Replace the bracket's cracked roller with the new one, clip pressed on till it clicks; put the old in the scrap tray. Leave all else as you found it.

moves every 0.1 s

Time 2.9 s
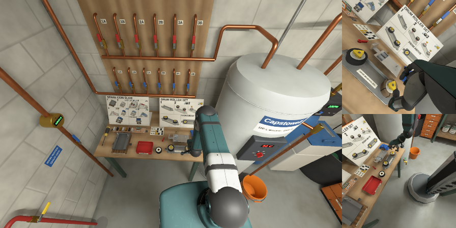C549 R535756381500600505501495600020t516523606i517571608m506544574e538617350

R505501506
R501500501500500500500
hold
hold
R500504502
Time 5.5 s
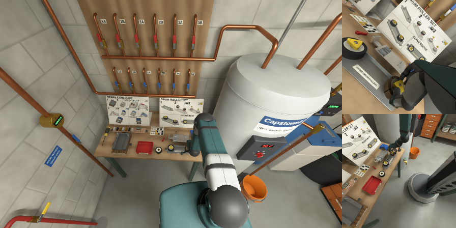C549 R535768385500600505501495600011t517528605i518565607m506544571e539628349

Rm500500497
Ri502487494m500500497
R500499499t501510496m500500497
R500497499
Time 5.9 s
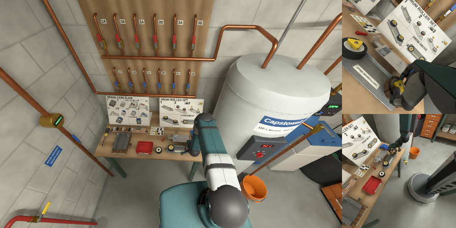C549 R535767385500600505501495600011t517529606i517565608m506544568e539628349

R500496500m500500497
R500494500
R500493500m500500497
R500493499
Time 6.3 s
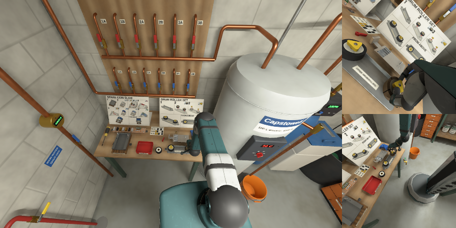C549 R535766385500600505501495600011t517529606i517565608m506544565e539627349

R500496500
R500496500m500501499
R500495500
R500495500
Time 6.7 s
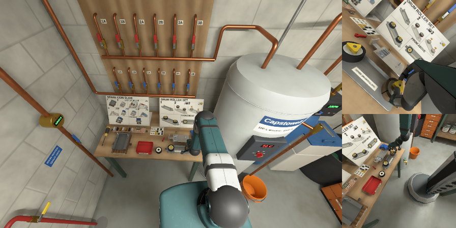C548 R535764385500600505501495600011t517529606i517565608m506545563e539625349

hold
R500499500
hold
hold
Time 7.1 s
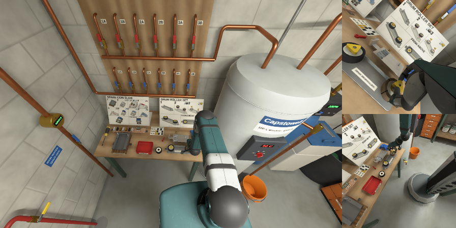C548 R535763385500600505501495600011t517529606i517565608m506545563e539624349

R505493498500501500500
R511487494499502500500t500508497i502488494
R522489487498505500500i502489494
R532497481497508500500t500507497
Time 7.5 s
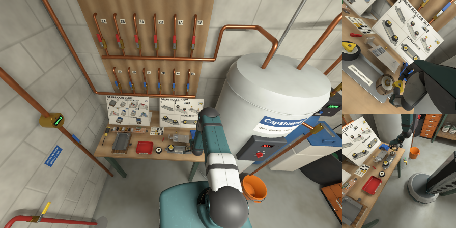C548 R542759381500600504507496600011t517529606i517565608m506545563e542620350

R537503478497510500500i502489495
R537509479497510500500i502490495
R527522484498507500500t500506497
R516534491499504500500
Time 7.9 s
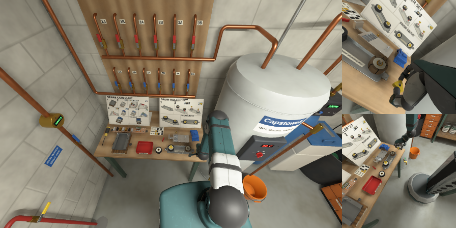C548 R553764374500600500518500598011t517529606i518565608m506545563e552623348

R507535496
R503528499
R502520500
R501513500
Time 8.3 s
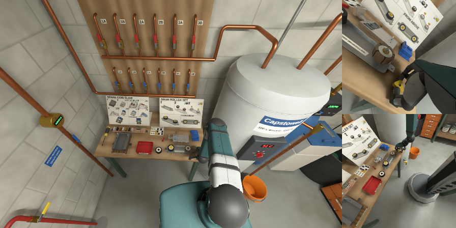C548 R555777373500600500519500598011t517529606i518565608m506545563e554635346

R500506500
R500502500
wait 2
Rt500503499i501495498
Rt499500500i500499500
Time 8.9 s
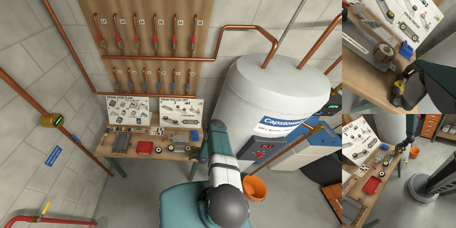C548 R555778373500600500519500598011t518529606i518565608m506545563e554637346

Rt500498500i500502500
R500498500t499496500i499504500
R500489500t499493499i499508499m500499503
R500477500t499492500i499507499m500500506
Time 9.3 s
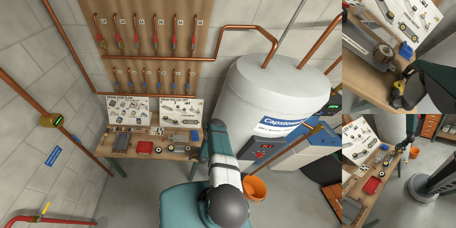C549 R555776373500600500519500598017t517525606i517569608m506545563e554635346

R499463501t500496500i500504499m500500506
R496456502500499500500m500500506
R485461508499496500500t500501500i500499500m500499505
R472473515499492500500m500499505
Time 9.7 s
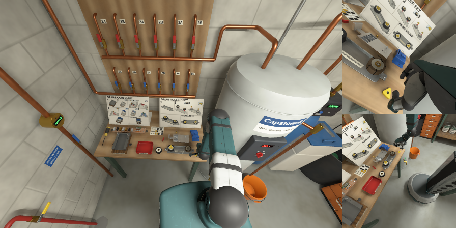C548 R552760375500600500517500599023t517520606i517573607m506544571e552619349

R462486521500490500500
R460495521500490500500
R466499517500492500500
R476500512500494500500
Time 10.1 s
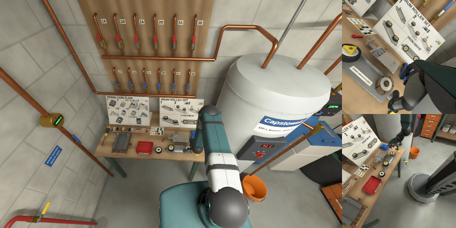C549 R538756382500600500503500600022t516521606i517572607m506543574e541616349

R487500506
hold
R498500501
hold
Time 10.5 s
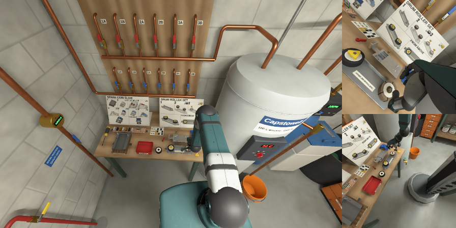C548 R535756384500600500501500600022t516521606i517572607m506543574e539616350

Ri500500501
Rt501499504i499503506
Rt502490513i498513514
Rt501479517i498526516
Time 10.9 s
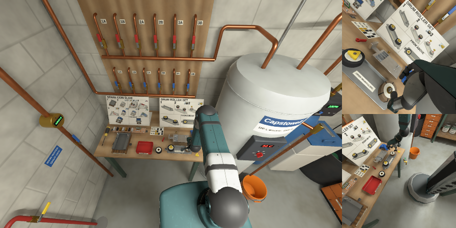C548 R535756384500600500501500600031t518516614i515581618m506543574e538616350

Rt497471513i500528510
Rt498477505
Rt499486500i501508499
Rt499495499
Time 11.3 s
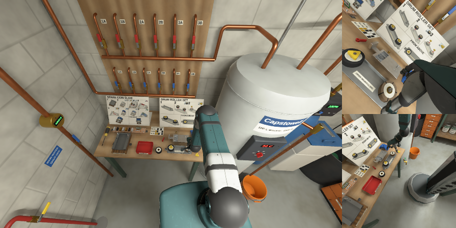C549 R535756384500600500501500600070t516489623i515605624m506543574e539616350

hold
Rt499504501i500496501
R500503500
R500507500i500496501
R500509500t500506501i500492501
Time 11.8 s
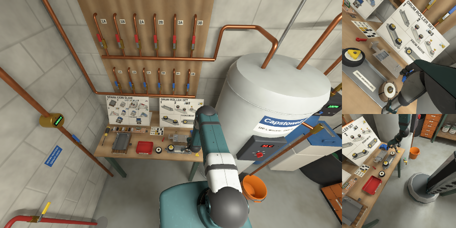C548 R535758384500600500501500600065t515492624i515601625m506543574e539617350

R500510500
R499510500t500505500i500494500
R499509500t500503500i500496500
R500508500500500500500t500503500i500496500
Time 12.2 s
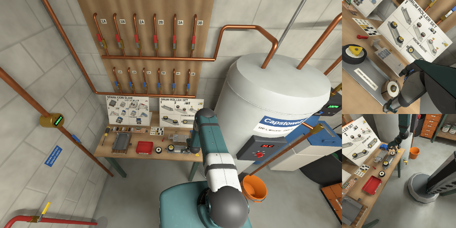C549 R534762384500600500501500600055t515498625i515593625m506543574e538621350

R500507500t500503500i500495500
R500506500t500503500i500495500
R500505500t500503500i500496500
R500504500t500503500i500495500
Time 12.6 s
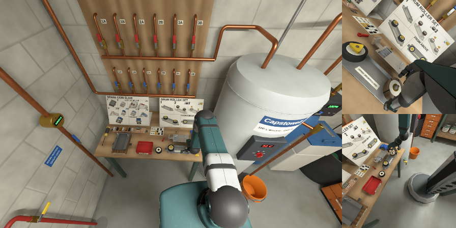C549 R534764384500600500501500600050t515501625i515588625m506543574e538624349

R500504500i500495500
Rt500503500i500495500
Ri500495500
Rt500503500i500495500
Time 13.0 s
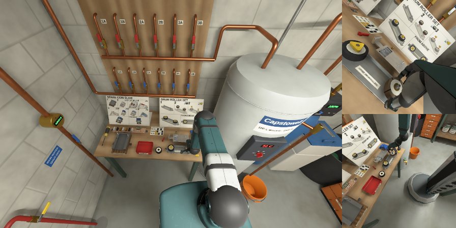C549 R534766384500600500501500600043t515504625i515582626m506543574e538625349

Ri500495500
Rt500503500i500495500
Ri499500500
Rt500503500i500501500
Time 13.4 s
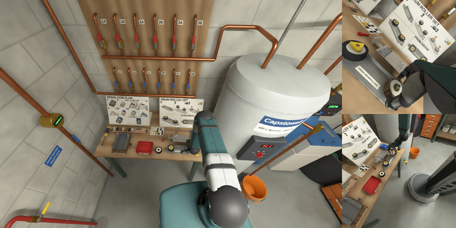C549 R534766384500600500501500600039t515507625i515579626m506543574e538625349

Ri500501500
Rt500503500
R500499500t500503500
R500490500t500504500
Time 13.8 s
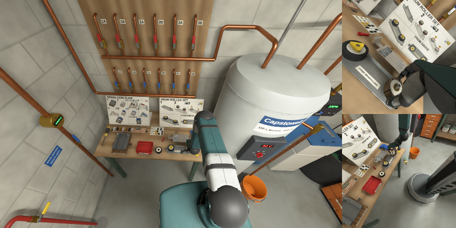C549 R534765384500600500501500600037t515510625i515580626m506543574e538625349

R500480500
R499472500t500505499i500493499m500500499
R496470500500499500500t501512499i501484498m500500497
R485476501500496500500t500503500i500496500m500501500
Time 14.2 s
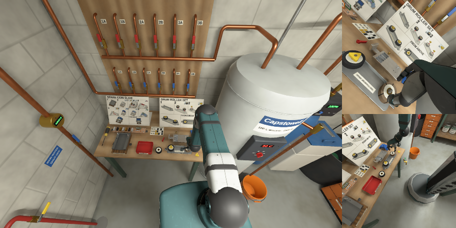C548 R533754385500600500499500600024t516518624i516570625m506543572e538615350

R472485501500493500500t500504500i500497500m500500501
R459493502499491500500t499503500i499498501
R451497503499489500500i500496500
R446499503500488500500t500504500i500496500
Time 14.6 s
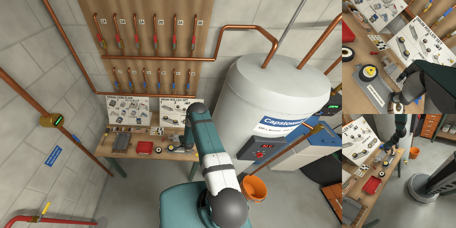C549 R516751385500600500485500599019t515522624i515568625m506543574e528611349

R444500502500488500500t500504500i500495500
R443500502500488500500t500504500
R443500501500488500500t500504500i500496500
R443500501500489501500t500504500i500495500
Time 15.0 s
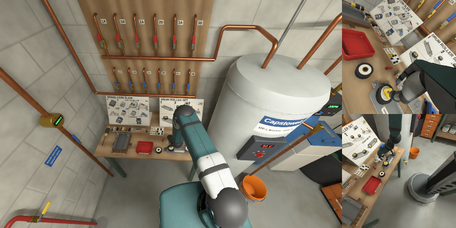C549 R493751386500600500468500595013t515526624i515564625m506543574e513611346

R443500502500489501500t500504500i500495500
R443500502500489501500t500504500i500495500
R444500502500490500500t500505500i501495500
R444499501500490501500i501495500
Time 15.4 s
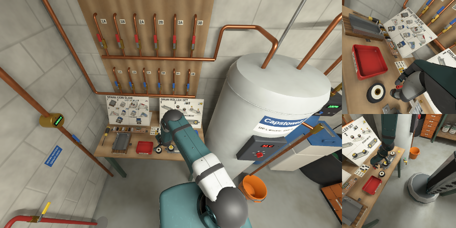C549 R470751388500600499454501589005t515531624i516558626m506543574e501614341

R444499501501491501500t500504500i501495500
R445499501501491501500t500505500i501494500
R446500502500491500500i501495500
R450505501500493500500t500505500i500496499
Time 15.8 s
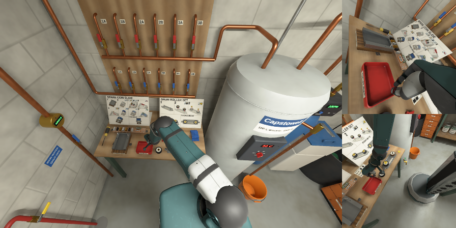C548 R451751389500600500444500583000t515535624i517553626m506543574e491619336

R458510501500494501500t500505500
R473515500t500505500
R487516500t500505500
R496511499t500503499i500498499
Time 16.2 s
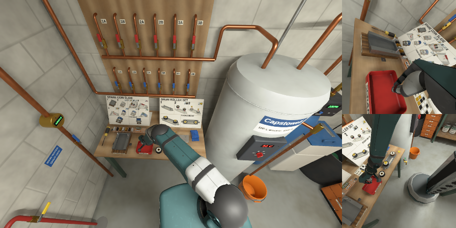C549 R438757389500600499440500580000t515540625i517552625m506543574e487629332

R499504499501499500500t500504499i501495499m500500497
Rt500504498
R501500500500500500500m500500497
R501500500m500500497
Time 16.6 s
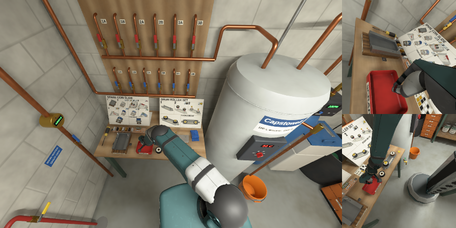C548 R438758389500600500440500580000t515539624i517551625m506543571e487630332

R501499500t500504499
R506496500500501500500t500495500i499506501m500500499
R512493500500502500500t500478501i499520502m500500503
R518491499500503500500t500467500i498532501m500500505
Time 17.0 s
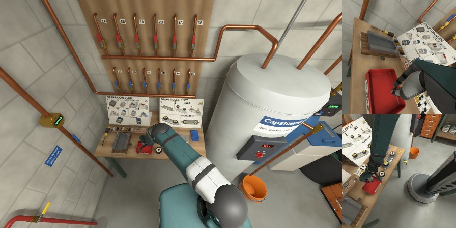C549 R441756389500600500441500581007t515529625i516558627m506543571e488628333

R523491498500503500500t500471500i499534500
R526493499500504500500i499523497
R528496499500504500500t500493499i500512497
R533499499500505500500
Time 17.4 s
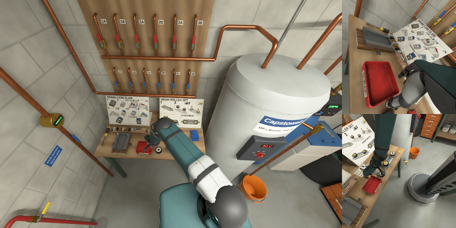C548 R452753388499600500446499584045t515506625i515587625m506543574e491621335

R537500499500506499500i500502500
R540500499499506499500
R542500499500507500500
R542500499500507500500
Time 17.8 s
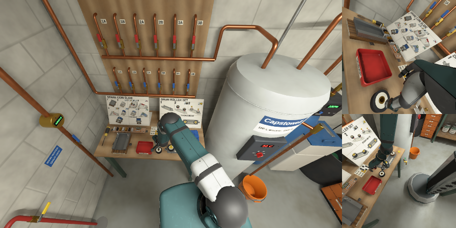C549 R466753388500600500453500588046t515505624i515589626m506543574e497617339

R543500498500507500500
R543500499500508500500
R542500499500508500500
R542500499499508499500
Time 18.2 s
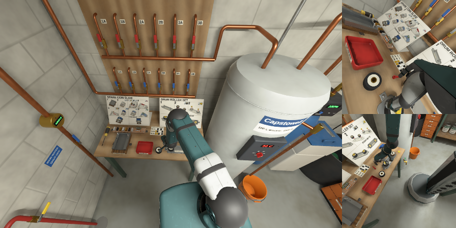C549 R486753386499600500464499593046t515505624i515589626m506543574e506615343

R543500498499508499500
R543501498500508500500
R543501499500509500500
R543500499500509500500
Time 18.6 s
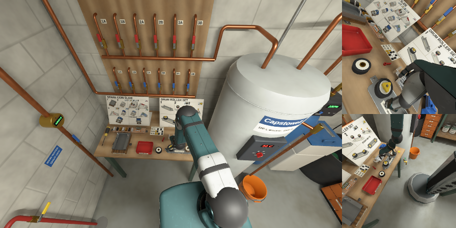C549 R503754386500600500476500597046t515505624i515589626m506543574e516614347

R543500498500509500500
R543500499500509500500
R543500499500509499500
R542500499500509499500
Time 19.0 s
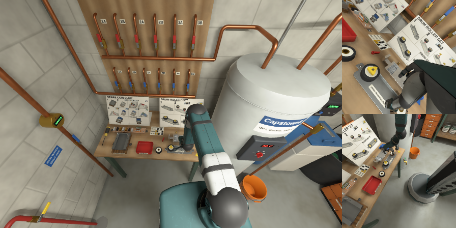C549 R520753385500600500489500599046t515505624i515589626m506543574e527613349

R540501498500509500500
R535507498500508500500
R529513499500506500500
R519519500500504500500
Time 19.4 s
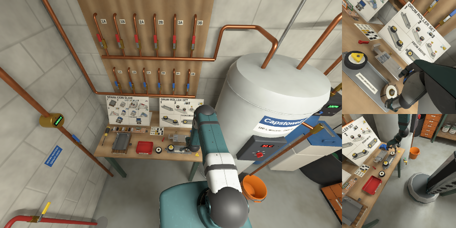C548 R532756384500600500499500600046t515505624i515589626m506543574e537616350

R510521500500502500500
R504519499
R502515499
R501511500
